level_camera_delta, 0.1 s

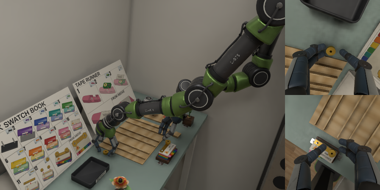R 172 765 1097, -40 91 -12, -14 7 99, 31, tips 0 -24 145, 12 24 147, -12 23 147. L -95 836 1037, 0 100 0, -97 0 26, 36, tips 0 27 146, 12 -25 146, -12 -26 147. Base. Camera 1675, 4 46 89, 100 -9 0

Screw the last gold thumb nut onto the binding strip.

R500500500500500500501t500500500i500500500m500499500 L500502500500500500501t500500499i500500500m500500499 B500500500
